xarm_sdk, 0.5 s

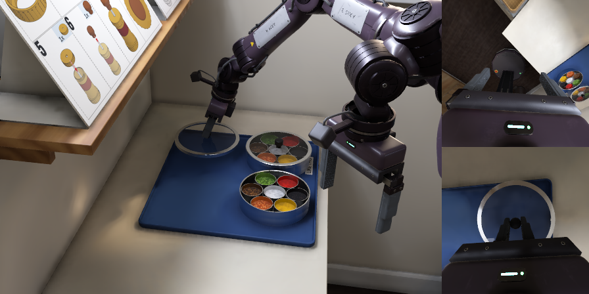R 195 -812 83, 26 -23 -94, -65 -76 0, 23. L 369 -72 397, 0 0 -100, 0 -100 0, 110. Base. Camera 880 387 908, -44 -72 -54, -86 52 1
right.set_servo_cartesian([194.6, -812.3, 82.9, 179.7, -20.0, -40.6])
right.set_gripper_position(175)
left.set_servo_cartesian([369.0, -72.1, 396.7, -179.9, 0.1, 0.0])
left.set_gripper_position(850)
base.move(0.0, 0.0, 0.0)

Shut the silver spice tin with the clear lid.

right.set_servo_cartesian([185.6, -720.9, 110.3, 179.9, -19.8, -40.6])
right.set_gripper_position(0)
left.set_servo_cartesian([368.9, -72.0, 396.8, -180.0, 0.1, 0.0])
base.move(0.0, 0.1, 0.0)
